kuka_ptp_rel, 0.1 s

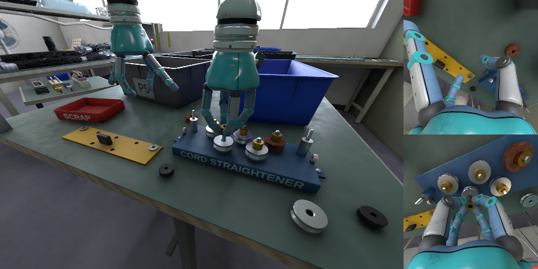R joints 93 10 -79 78 89 -83 -118, 406 82 73, 0 1 -100, -91 -41 0, 10, tips 0 -12 123, 11 0 123, 0 12 123, -13 0 123. L joints 65 68 -55 108 -92 93 52, 448 307 110, -1 -1 -100, 100 0 -1, 43, tips 0 28 123, 94 0 110, 0 -28 123, -96 0 109. Torso joints 362. Base. Head 22 32. Camera 161 33 213, 78 31 -54, 37 -93 0

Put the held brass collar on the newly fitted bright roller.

R: PTP_REL {A1 -0.23, A2 -0.12, A3 -0.16, A4 -0.13, A5 -0.21, A6 0.18, A7 -0.05}
R: GRIP(0.0)
